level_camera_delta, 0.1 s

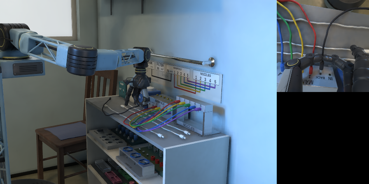R 10 440 1706, -1 100 0, -53 0 85, 0, tips 0 -12 159, 30 95 176, 0 9 160, -30 94 176. Camera 491, 0 21 98, 100 0 0

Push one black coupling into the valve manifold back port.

R507507501500499499500t500520486i500500500m500471478r500500500
